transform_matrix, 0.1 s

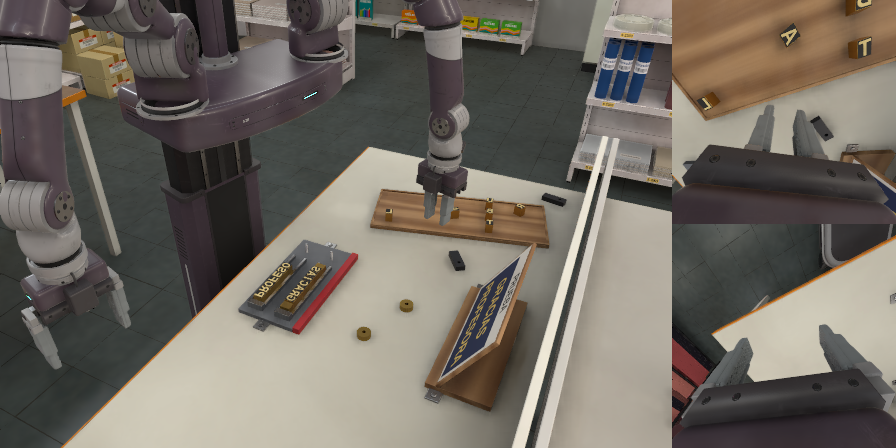R 293 -521 173, -1 1 -100, 0 100 1, 94. L 395 207 65, -1 -1 -100, 100 1 -1, 29. Base. Camera 945 -686 751, -57 59 -57, 73 69 -2
right matrix: -1.000 0.000 -0.005 0.293 0.000 1.000 0.008 -0.521 0.005 0.008 -1.000 0.173; gripper: 0.094
left matrix: -0.015 1.000 -0.010 0.395 1.000 0.015 -0.010 0.207 -0.009 -0.010 -1.000 0.065; gripper: 0.029
base: 0.000 0.000 0.000

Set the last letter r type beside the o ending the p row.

right matrix: -1.000 0.000 -0.006 0.293 0.000 1.000 0.007 -0.521 0.006 0.007 -1.000 0.173
left matrix: 0.029 1.000 -0.008 0.422 1.000 -0.029 0.002 0.263 0.002 -0.008 -1.000 0.064
